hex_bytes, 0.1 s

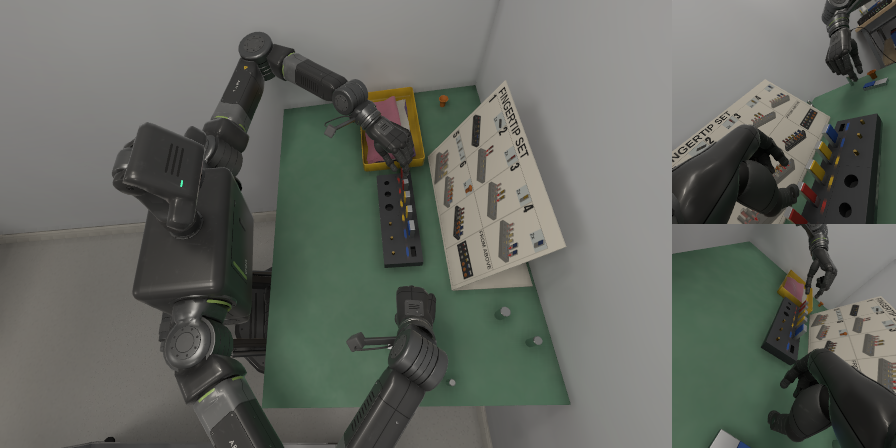R 47 753 149, 3 100 3, 11 -4 99, 19, tips 15 23 125, 15 71 126, 6 43 74, -10 40 66, -21 39 60. L 64 717 510, 31 90 -32, -62 44 65, 14, tips 15 -26 124, 15 -68 126, 6 -43 74, -10 -40 66, -21 -39 60. Base. Camera 846, -13 89 45, 99 14 0

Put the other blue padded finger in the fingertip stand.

7D579382A8128A7812CBD800800800800800800800800800800800800800800800800800800800800800D91800800800800800800800800800800800800800800800800800800
